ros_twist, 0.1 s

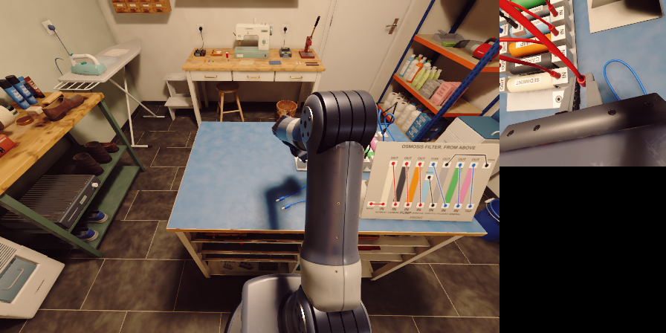R 581 -97 136, 14 -64 -75, -99 -14 -6, 13. Base. Camera 21 155 692, 68 1 -74, 2 -100 0

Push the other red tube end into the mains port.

twist: {linear: {x: 0.021, y: 0.015, z: -0.042}, angular: {x: -0.31, y: 0.16, z: 0.00}}
gripper: {position: 0.000}
cmd_vel: {linear: {x: 0.000, y: 0.000}, angular: {z: 0.00}}
